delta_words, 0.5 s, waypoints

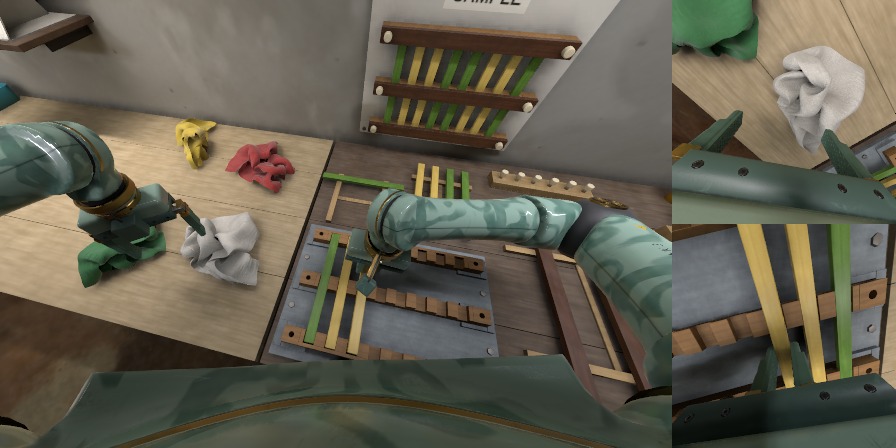R 67 474 185, -11 99 2, -97 -12 22, 19. L -333 392 213, 0 100 0, 91 0 42, 110. Base. Camera 520, 0 84 54, 100 0 0

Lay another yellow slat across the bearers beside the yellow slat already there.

R down 7 tipnear 1 tipright 6 close 19 L right 0 B500500500
